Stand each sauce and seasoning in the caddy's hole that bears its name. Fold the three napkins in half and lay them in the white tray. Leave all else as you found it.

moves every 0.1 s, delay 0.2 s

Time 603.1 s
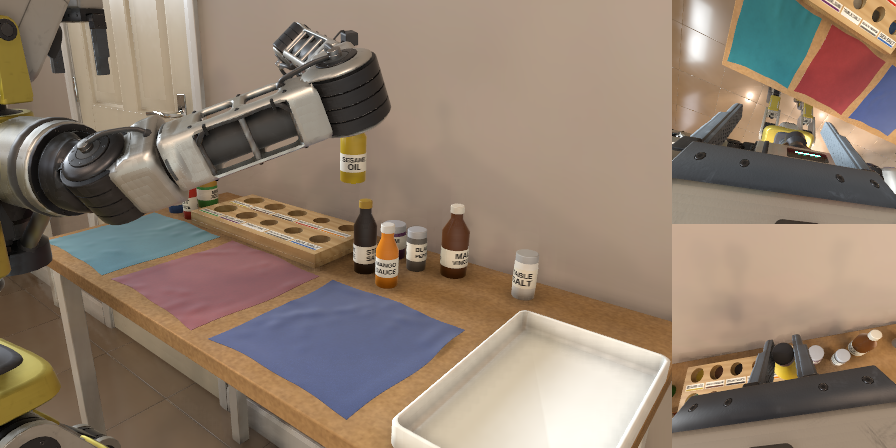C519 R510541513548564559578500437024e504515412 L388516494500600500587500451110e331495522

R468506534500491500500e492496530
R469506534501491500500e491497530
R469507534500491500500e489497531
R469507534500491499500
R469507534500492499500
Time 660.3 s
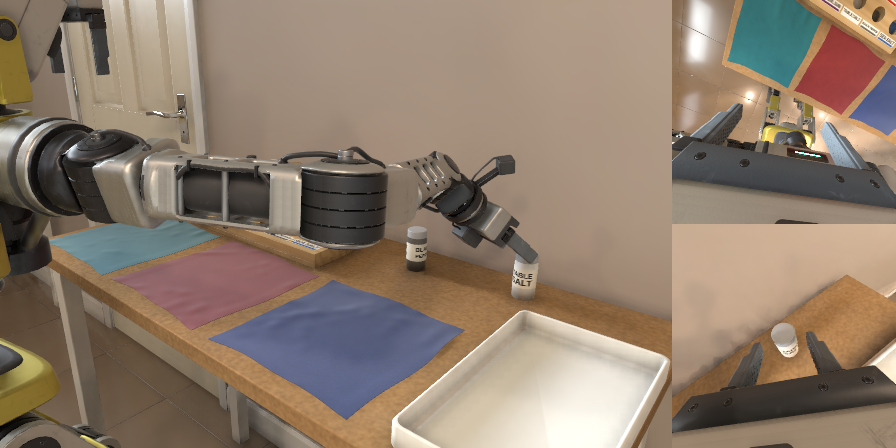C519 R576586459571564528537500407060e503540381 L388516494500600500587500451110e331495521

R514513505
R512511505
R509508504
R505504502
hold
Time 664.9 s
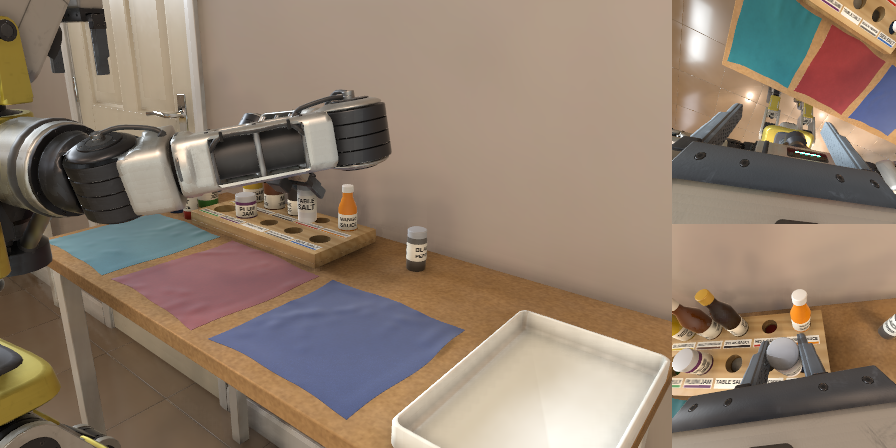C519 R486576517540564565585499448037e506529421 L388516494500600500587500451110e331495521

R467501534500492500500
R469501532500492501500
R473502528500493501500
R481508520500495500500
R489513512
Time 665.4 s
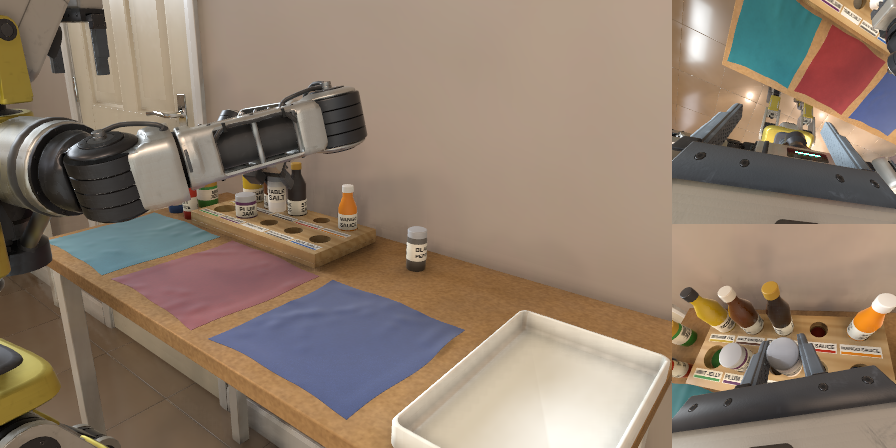C519 R468577535530565570592500461037e499528442 L388516494500600500587500451110e331495522

R495515505e496506508
R498513501e499504503
R500507499500499500500
R500502500
hold
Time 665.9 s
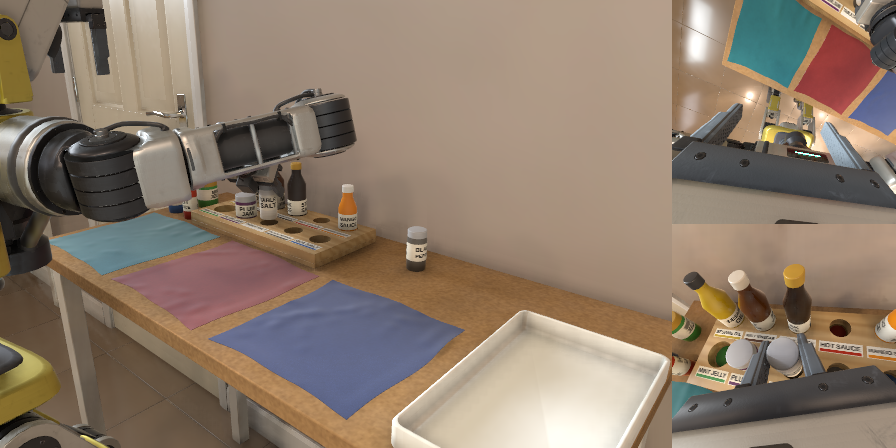C519 R464583540528564571593500463037e496531449 L388516494500600500587500451110e331495522

hold
R500503499
R500507499
R500509499
R500508500
R500508500
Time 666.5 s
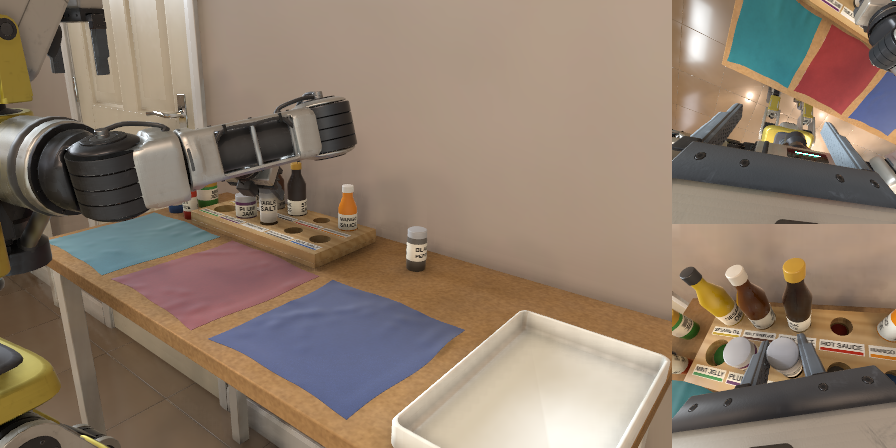C519 R464584540527565571593500464037e496533449 L388516494500600500587500451110e331495522

R500508500
R500508500
R500507500
hold
hold
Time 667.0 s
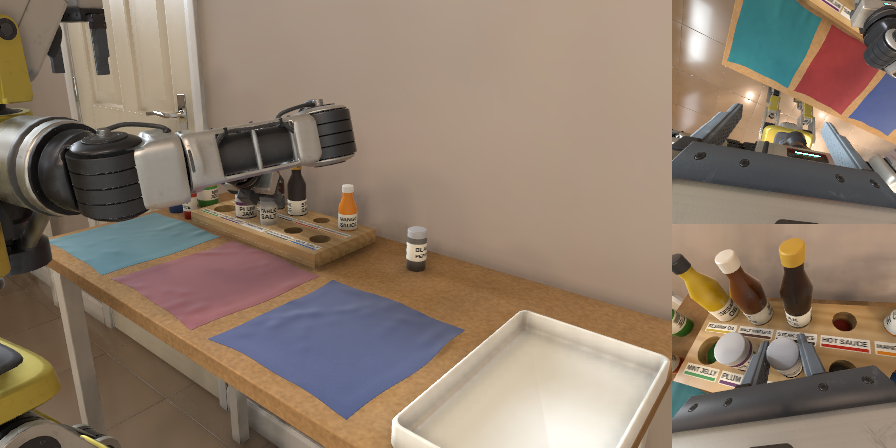C519 R464589540527564571593500464037e496535449 L388516494500600500587500451110e331495522

hold
hold
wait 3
R500499500500500500517
hold
hold
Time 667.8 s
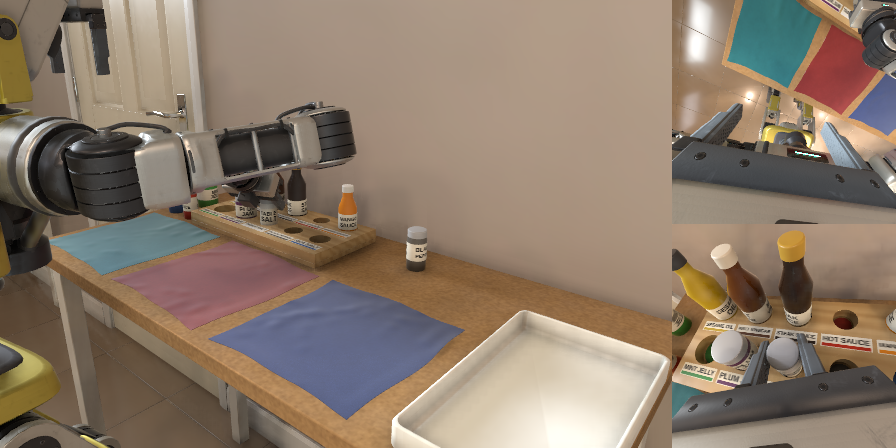C519 R464590540527565571593500464039e496536449 L388516494500600500587500451110e331495522

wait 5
R500501499
hold
R500501500
hold
hold
R498496496
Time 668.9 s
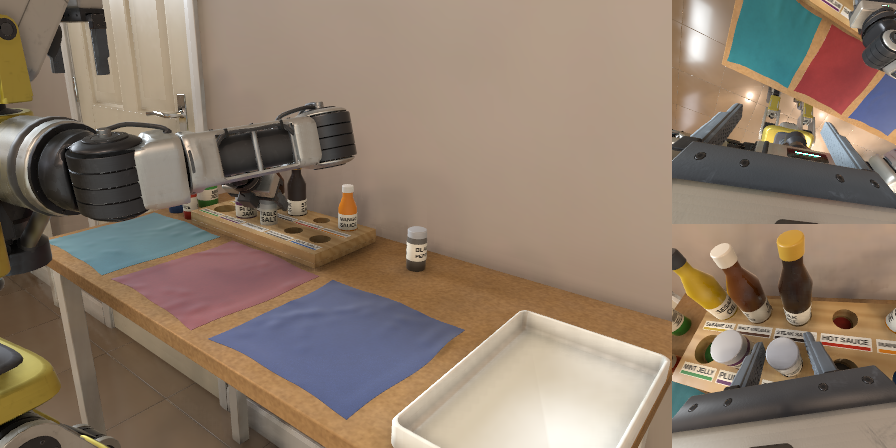C519 R464591540527565571593500464054e496536449 L388516494500600500587500451110e331495522

R496492492
R495488487e503492494
R494486484e503489493
R493485482e503488492
R494485483
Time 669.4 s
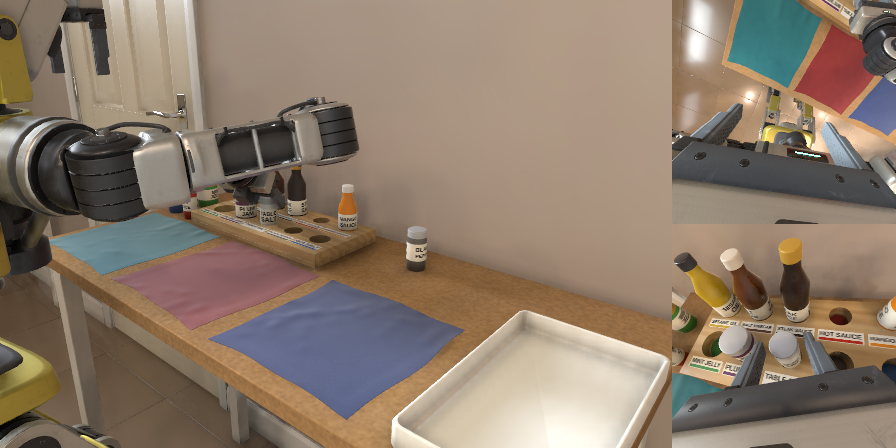C519 R462587535527564571593500464054e497534448 L388516494500600500587500451110e331495522

R495488487
R496491491
R498496495
hold
hold
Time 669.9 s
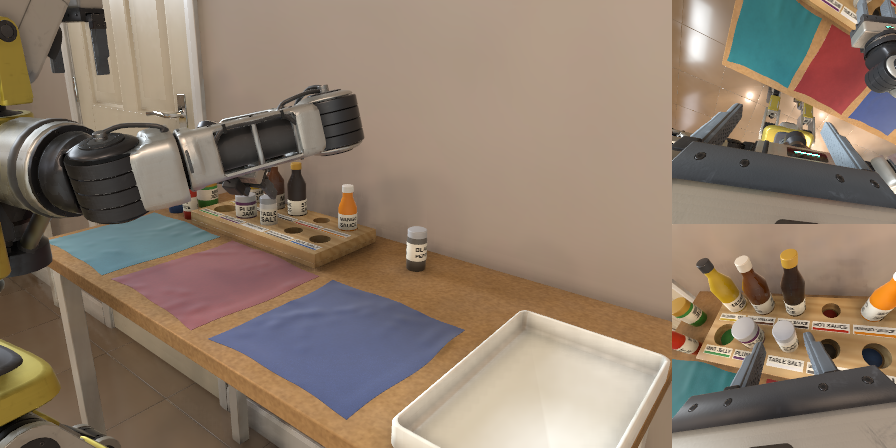C519 R459580528527564571593500464054e498530444 L388516494500600500587500451110e331495521

R505500497500502500500
R510499492500503500500
R516498487500504500500
R523496482500506500500
R529496477500508500500e511498473
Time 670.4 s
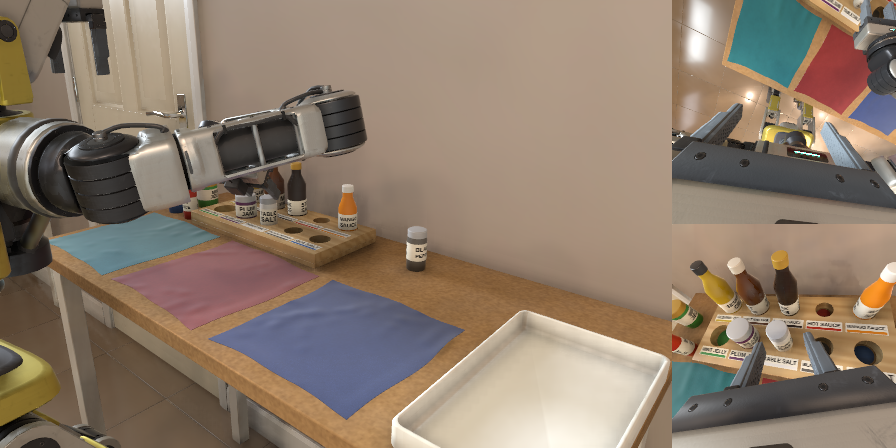C519 R462580526530565570592500461054e499530442 L388516494500600500587500451110e331495521

R533496474500509500500e511498469
R536496472500509500500e510499465
R537497472500509500500
R537498472500509500500
R537499473500509500500
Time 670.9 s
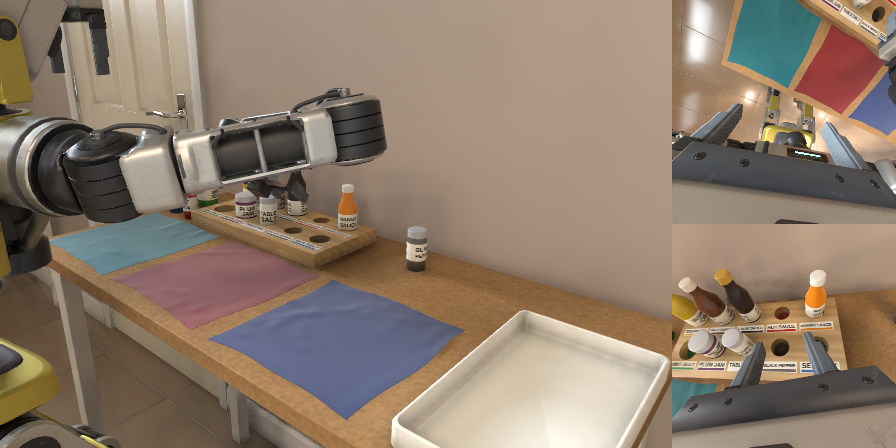C519 R480578512540564565585500448054e505529426 L388516494500600500587500451110e331495522

R538499473500509500500
R538500474500509500500
R538501474500508500500e498505464
R539502474499508499500
R539503476499508499500
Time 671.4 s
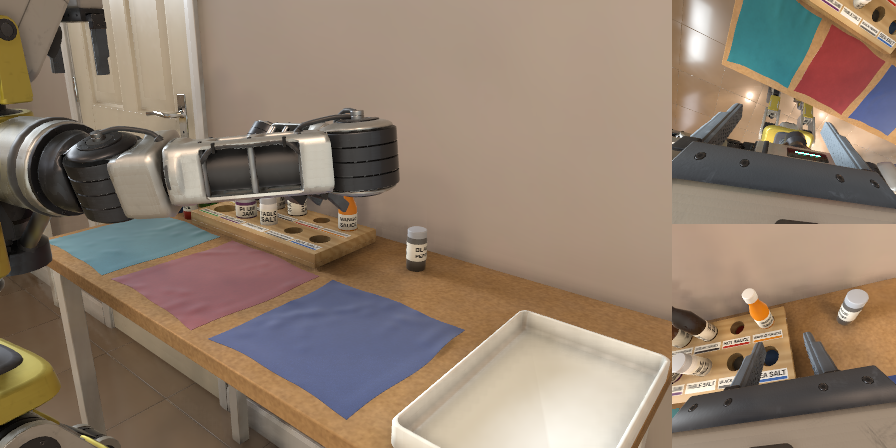C519 R500577497550564558575501434054e508533405 L388516494500600500587500451110e331495522

R539504478500507500500
R539507485500506500500
R536509492500505500500
R532510498500504500500
R527510500500503500500
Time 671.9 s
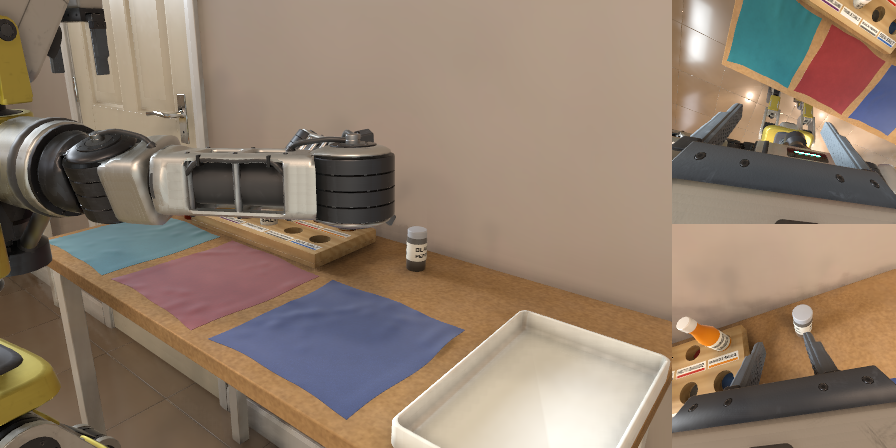C519 R522580486557564551566500425054e505537389 L388516494500600500587500451110e331495522

R520508501500502500500
R513505501
R506503501500501499500
hold
R500500500
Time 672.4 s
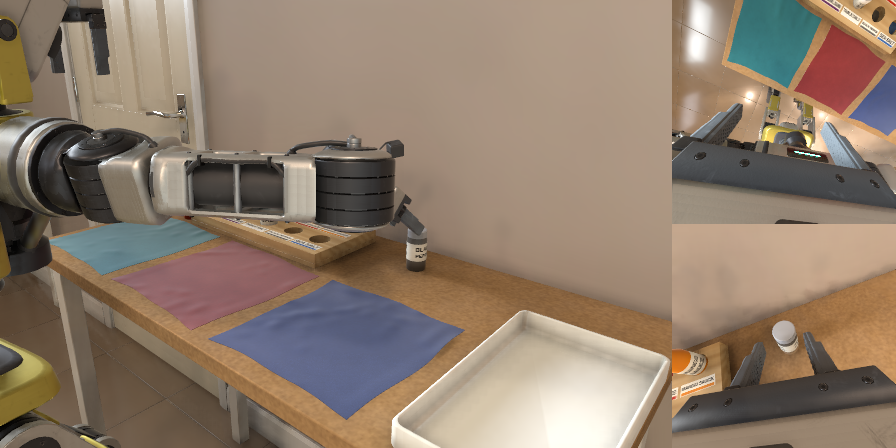C519 R533584486559564548563500422054e505538388 L388516494500600500587500451110e331495521

hold
R500500500
R503503503
R507507506
R510511508
R511513509e502497512
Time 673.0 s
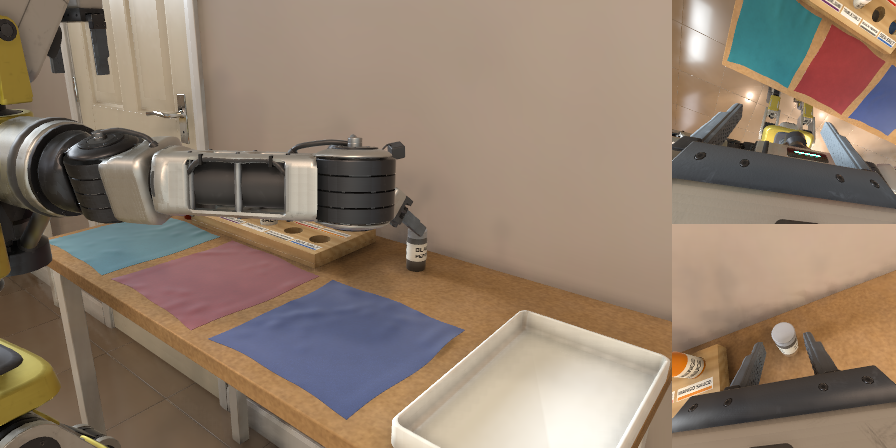C519 R534585487560564548563500422054e506538389 L388516494500600500587500451110e331495521

R512514510
R512512510
R510511508
R508508506
R504504503
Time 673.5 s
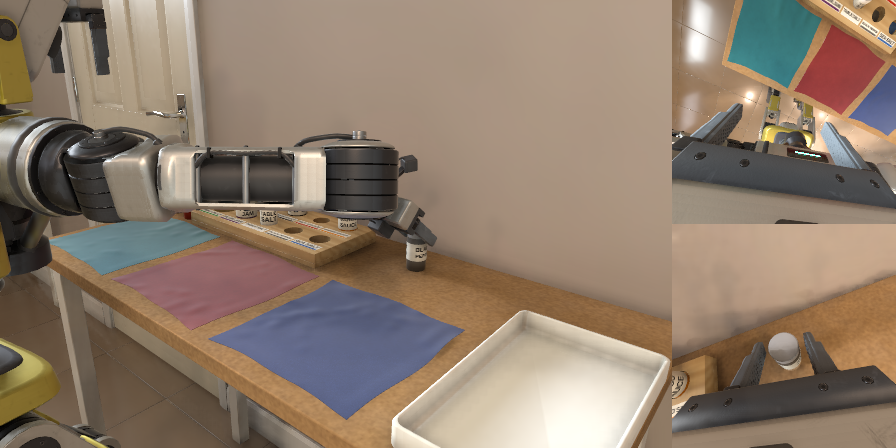C519 R541592492560564548563500422054e507538396 L388516494500600500587500451110e331495522

hold
R500500500
hold
R500500500500500500460
R500500500500500500460
R500500500500500500460
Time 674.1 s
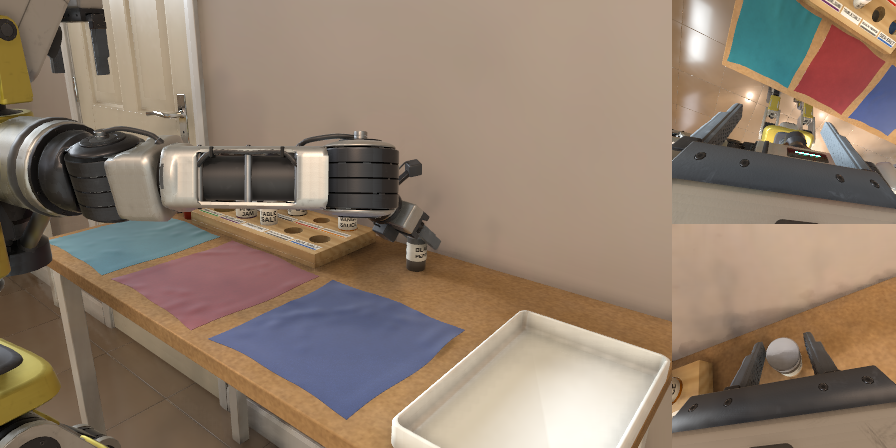C519 R542594494560564548563500422054e507538398 L388516494500600500587500451110e331495522

R500500500500500500490
R500500500500500500490
R500500500500500500490
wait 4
R499494500
R498487500
R497478499
R493474499500499500500
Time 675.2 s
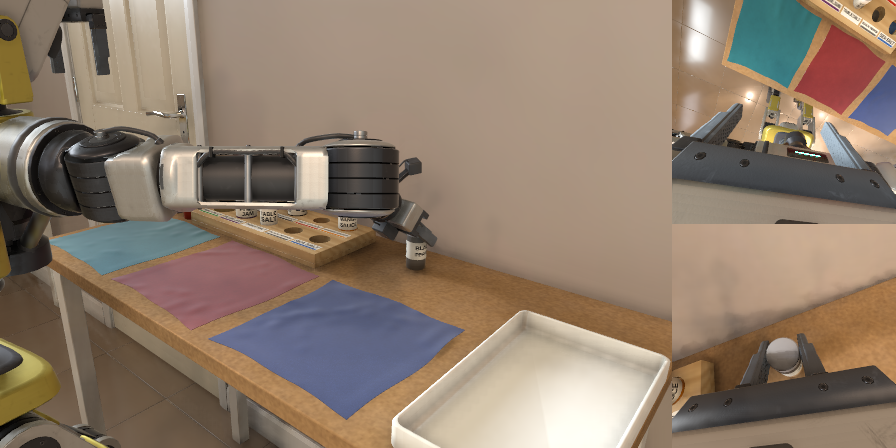C519 R542592494560564548563500422037e507538398 L388516494500600500587500451110e331495522

R482476503500497501500
R470481506500495500500
R461487508500493500500
R456491510500492500500e501495505
R455493513500492500500e501491513
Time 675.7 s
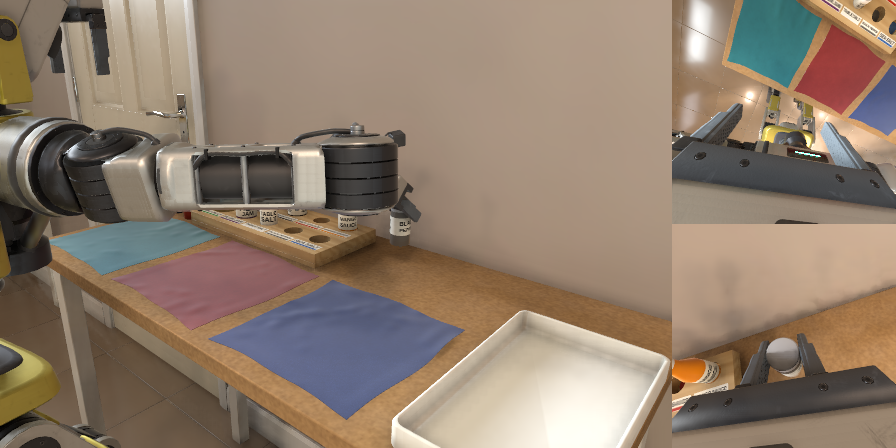C519 R532580495557564551567500426037e507536395 L388516494500600500587500451110e331495522

R455494516500492500500
R457496519500492500500
R458497523500492500500
R460498527500492500500
R462499529500492501500e498491535
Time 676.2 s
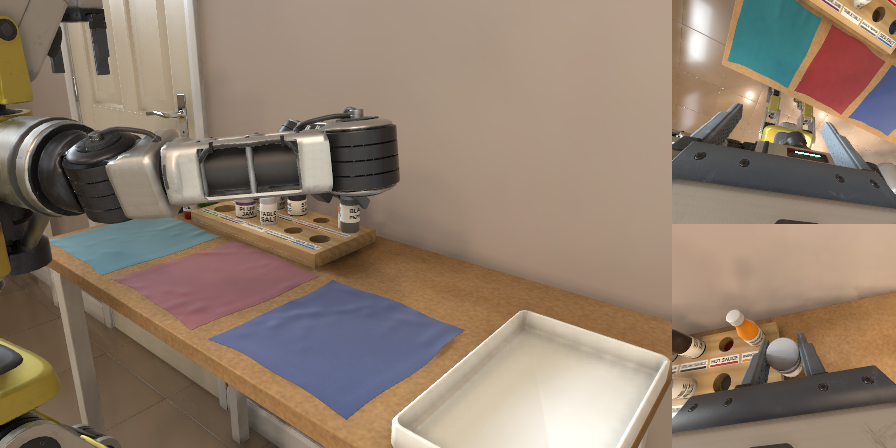C519 R507577504549564560578500437037e508533403 L388516494500600500587500451110e331495522

R463499531500492501500
R464499531500492500500
R467500529500493500500
R471502525500494500500e492496530
R480507517500495500500
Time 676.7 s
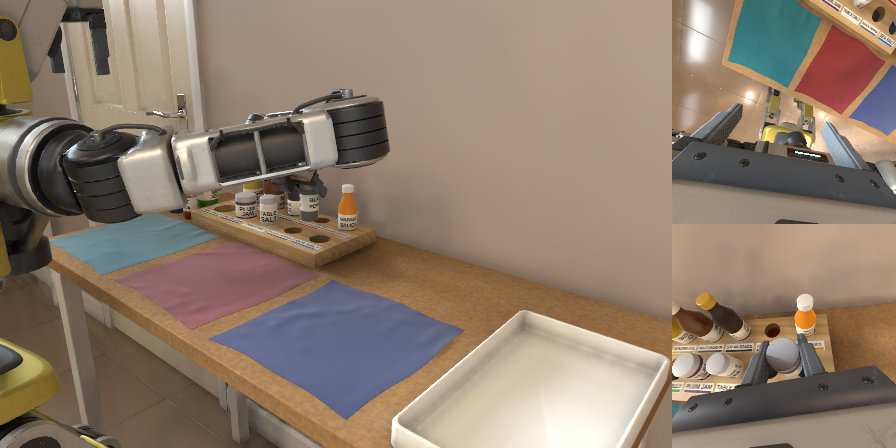C519 R487577520539564566586500449037e506529423 L388516494500600500587500451110e331495521

R488513510
R495515505501499500500
R498513501
R500507499500499500500
hold
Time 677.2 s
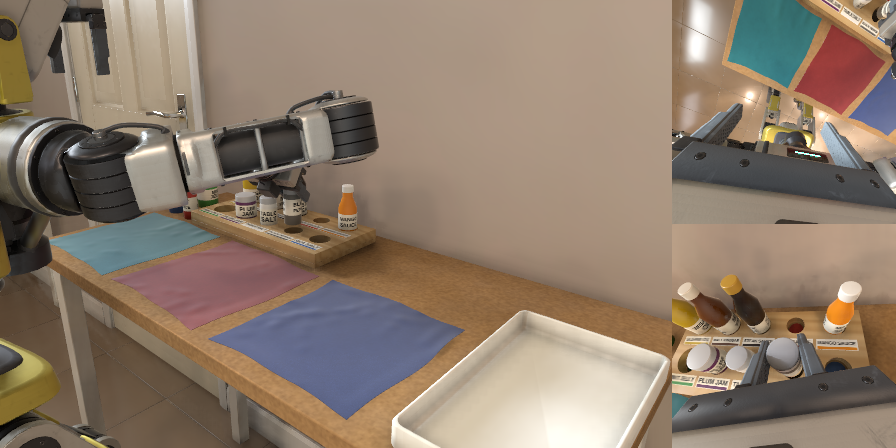C519 R479582527535564568589500454037e503531434 L388516494500600500587500451110e331495522

hold
R500500500
hold
R500504500
R500507500
R500508500
R500508500
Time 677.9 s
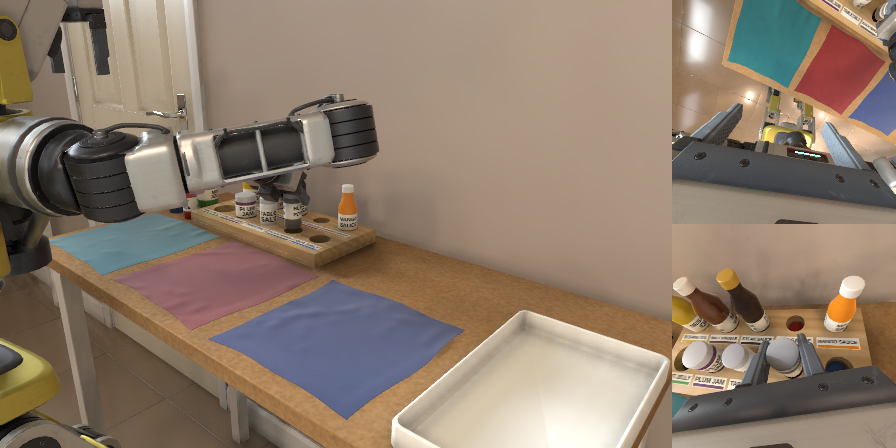C519 R479584527535564568589500455037e503532434 L388516494500600500587500451110e331495522

R500509500
R500509500
R500508500
R500506500
R500503500
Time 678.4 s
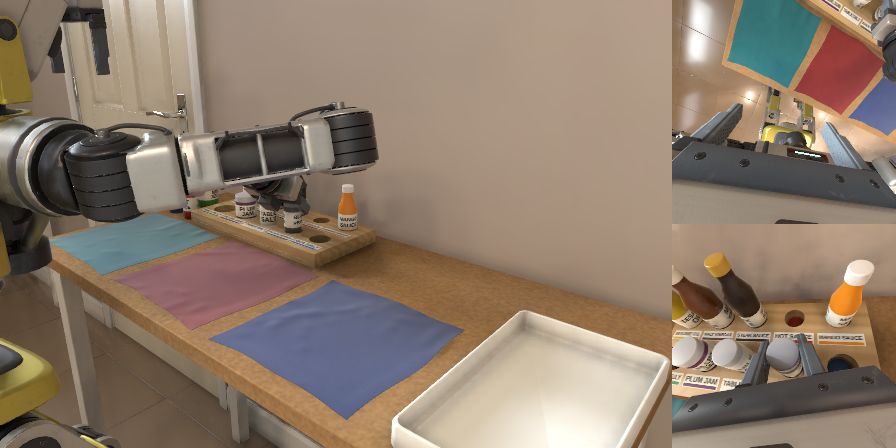C519 R479589527535564568589500455037e503535435 L388516494500600500587500451110e331495522

hold
hold
hold
R500500500500500500517
hold
hold
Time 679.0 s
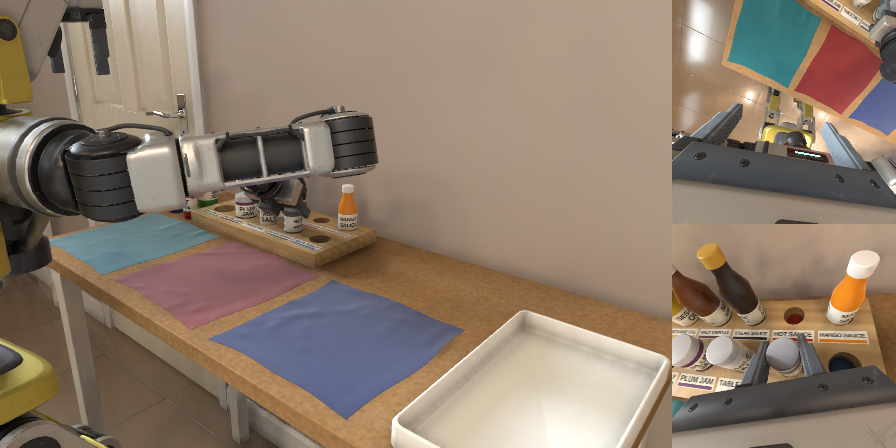C519 R479591527535564568589500455037e503536435 L388516494500600500587500451110e331495522

hold
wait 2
R499498499 L500501501500502500460
R498497497e500495500 L501502503501505500460e497498498
R497495495 L502503504502508499460e494496496
R496493493 L503504505502510499500e493496496
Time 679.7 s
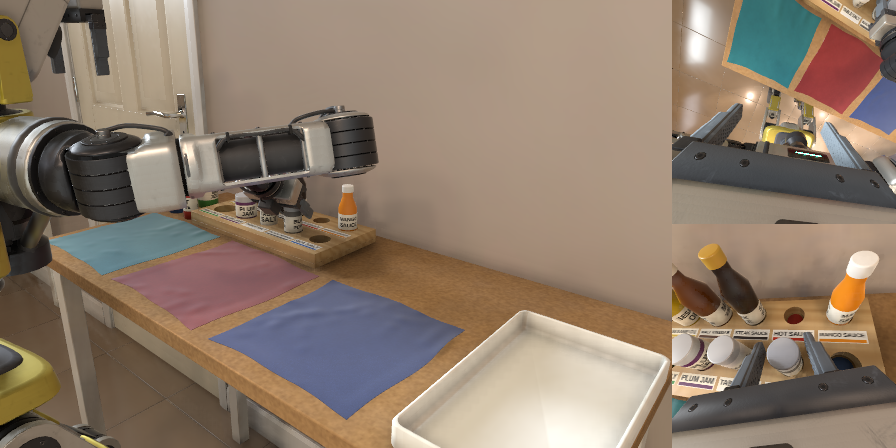C519 R479590526535564568589500455054e503536435 L388516494500600500586500449110e331495522

R496491490 L503506507503512499500e494497497
R495490489 L504507508503515499460e494498498
R494489488 L504507508503516499484e494499498
R494489488 L504507509504516499500e494499498
R496489487499501500500 L505507509504517499500e495499498
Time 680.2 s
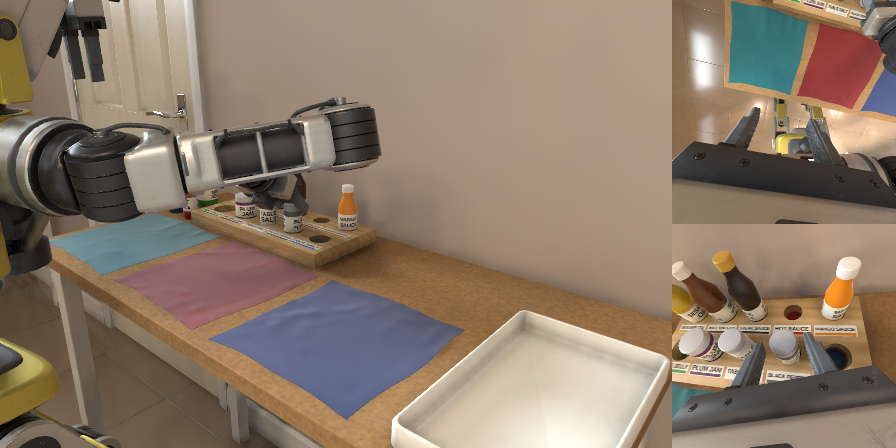C519 R476586521535564568589500455054e504533432 L390519498502600504572501431056e328493520

R497489486 L504506509504517499500e497502501
R499489484499501501500 L504507509504516499500e500506505
R501490483498502501500 L504507509504516500500e501506505
R504490481497503501500 L504507509504517500500e499503502
R506490480496503502500 L504507509504517500500e496501500
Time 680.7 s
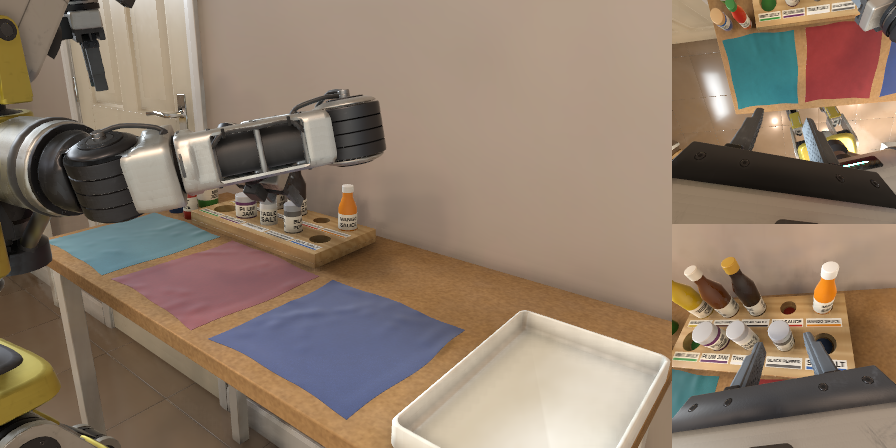C519 R475579513535566567588500453054e505530427 L393523503506599510547506412056e326494520

R508490479496503503500 L505507508504516500500e498502501
R509491479496503503500 L505507508504516501500e500505504
R510492478496504502500 L504507509505516501500
R510492478496504502500 L504507509505516500500
R510492479496503503500 L504507509505516501500
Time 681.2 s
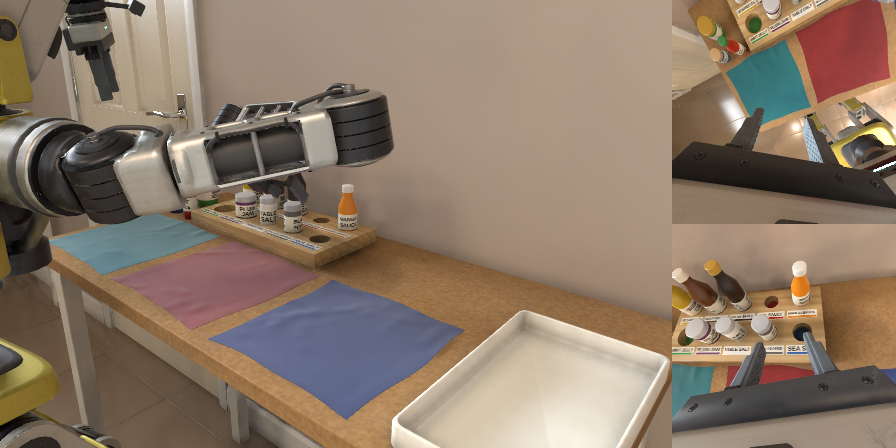C519 R479574502536571560586500448054e507527417 L395527508509598516517514402056e325496522

R510492479496503503500 L504507509505516501500
R511492479496504502500 L505507508505516501500
R511492479496504502500 L504507509505516501500
R511493478496504503500 L504507509505516502500
R511493478496504503500 L505507508505516502500
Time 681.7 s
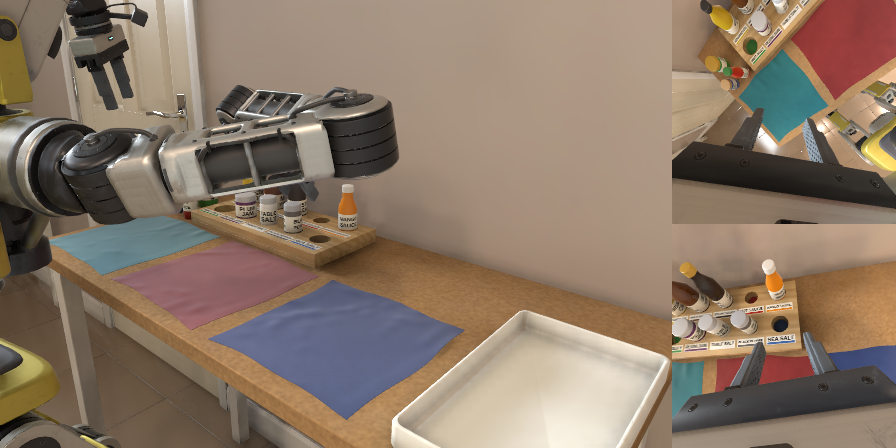C519 R484569490536577552582500442054e507527404 L397531513514597521486523404056e326500525

R511494479496504503500 L505507508505516502500e499505503
R512494479496504502500 L504507509506516502500e498504502
R512494479496504502500 L504506509506516502500
R512495478496504503500 L504507509506516502500
R513495478497504503500 L504507509506515502500
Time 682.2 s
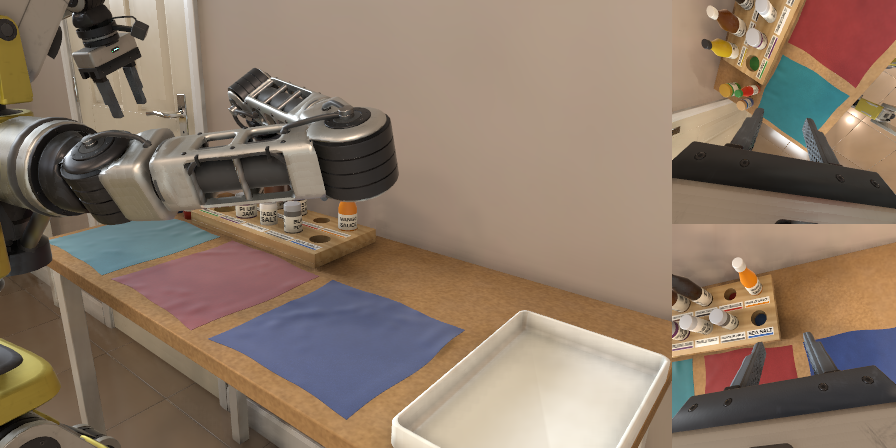C519 R490566478536582544577500437054e506530393 L400535517517595526457531416056e326504527

R513495479497504503500 L504507508506515502500
R513495479497504503500 L505507508506515503500
R513496479497504502500 L505507509506515503500
R513497479497504502500 L505507509506516503500
R513497479497504503500 L504507509507516503500
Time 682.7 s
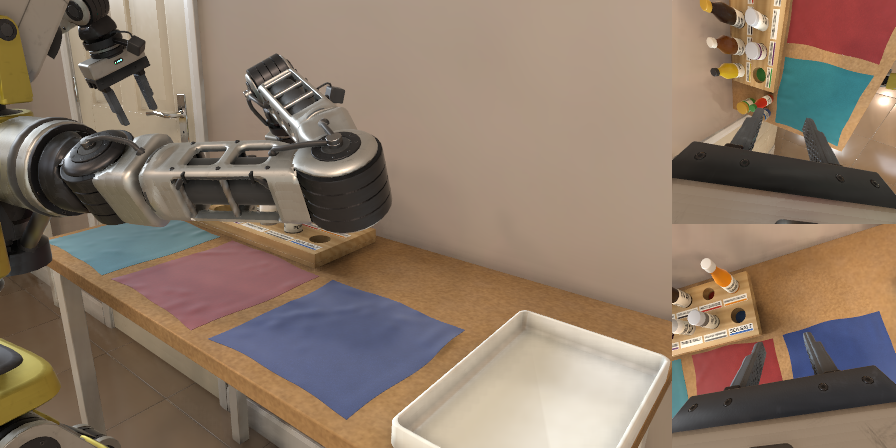C519 R497563466534587537573501431054e503535382 L402539522521593531433537436056e326508529

R514497479497504503500 L504507509507515503500
R514497479497504503500 L504506509507515503500
R514496479497504503500 L504506508507515504500e497503501
R513496479497504503500 L504507508507515504500
R512497480497504502500 L505507509507515504500
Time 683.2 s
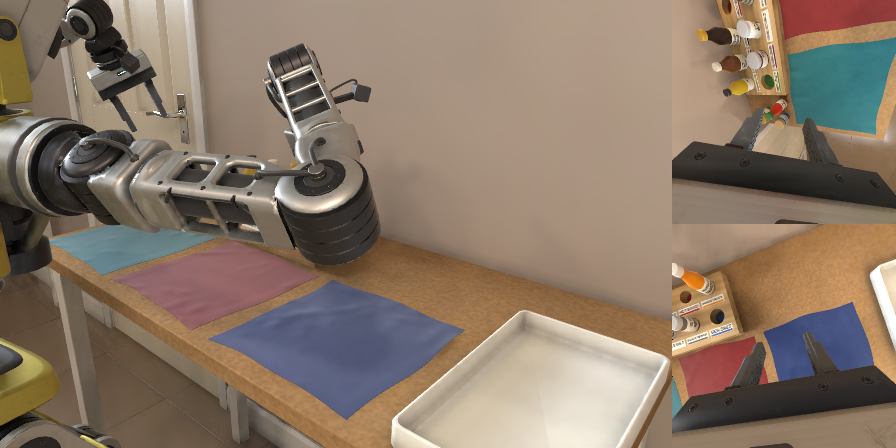C519 R505561455531590529567501426054e500540374 L405542527526590536415539464056e325512531

R511498482497504502500 L504507509507514504500
R510497485498503502500 L504506508507514504500
R509497486498503502500 L504506508507514504500
R508498488498503502500 L504506507506512503500
R506499491e498506500 L503505506505509502500
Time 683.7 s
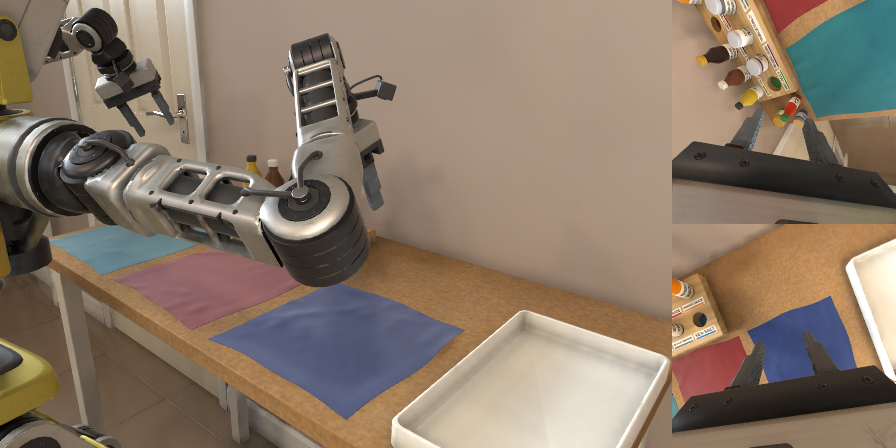C519 R511559445529593523562500422054e497543369 L407546532530587540406534495056e324514532

R504499493499501501500 L502503504504507502500
R503499495 L501502503503505502500
hold
R501500499500501500500
hold
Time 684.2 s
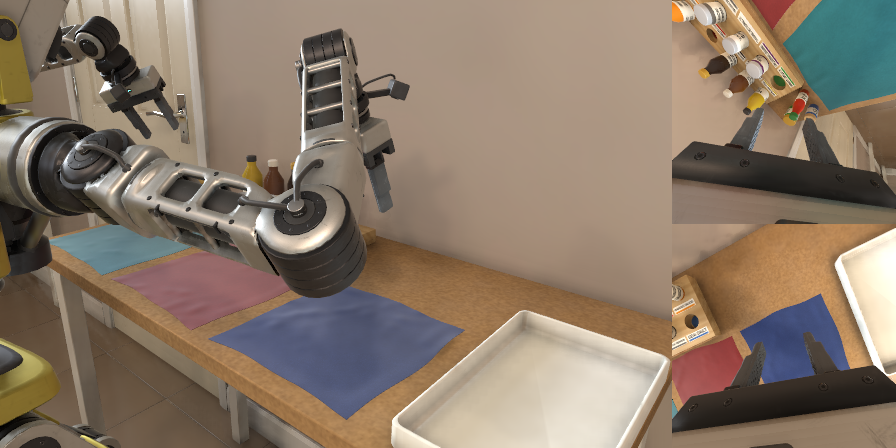C519 R513559440527594521560500420054e496545368 L408548534532585542405530511056e324516532

hold
L500503503501501500500
L500506506503503500500
L499509510505505501500
L499512514506507501500
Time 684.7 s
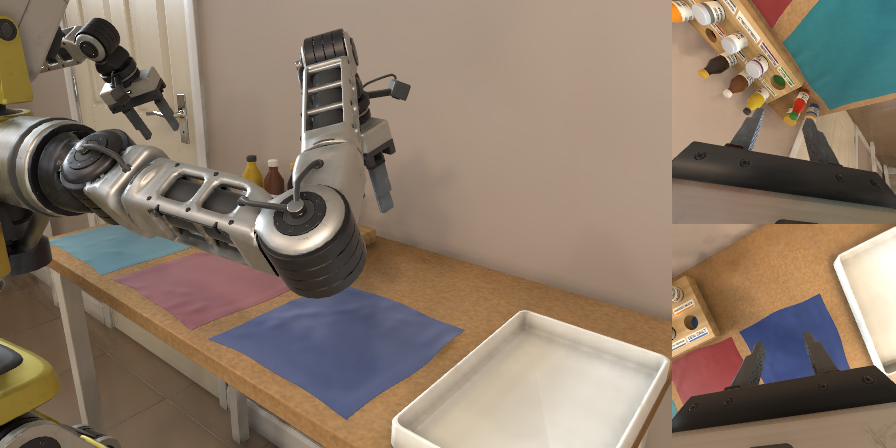C519 R514559440527594521560500420054e496545368 L408549535532584543405530512056e323517532

L499515517508508501500
L498517520510509502500
L498518521511510503500
L498519522511510503500
L498519522511510503500
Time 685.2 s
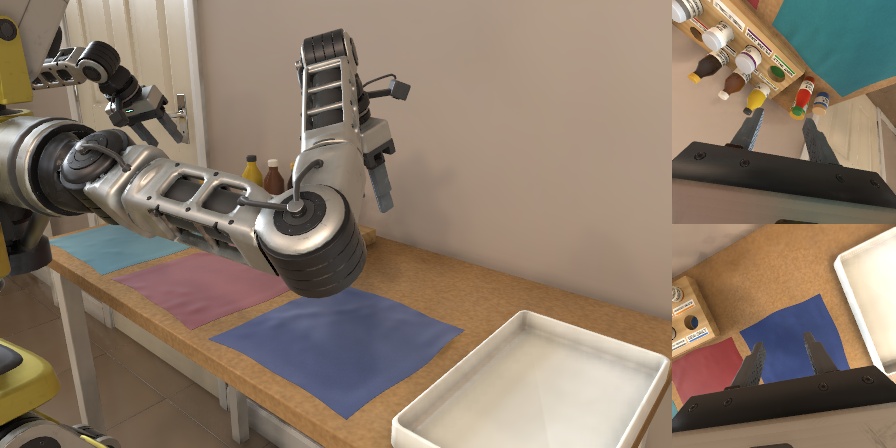C519 R514559440527594521560500420054e496545368 L408557544537579550408524530056e319522533

L498519521511509503500e489508498
L498518521511508503500e490507498
L498517520511508503500e491512499
L498516518509507503500e493510499
L498513515508506503500e495508499
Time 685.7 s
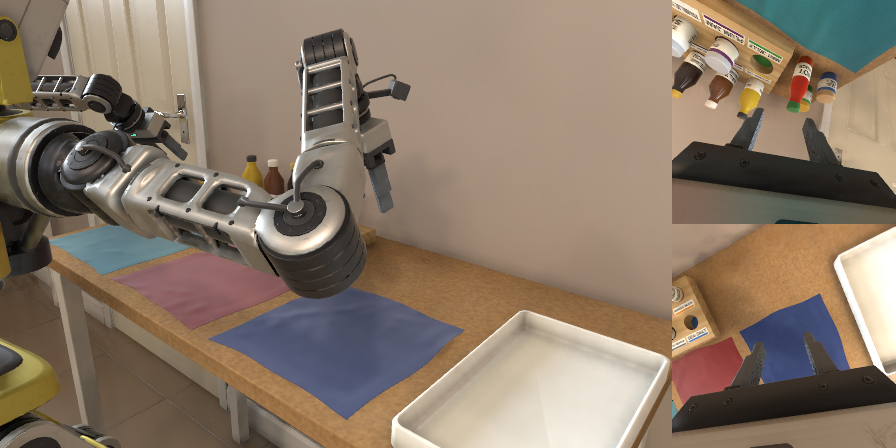C519 R514559440527594521560500420054e496545368 L407567556542570559414510550056e313528532

R500500500 L499508510506504502500
L499506506504503501500
L500503504
hold
hold
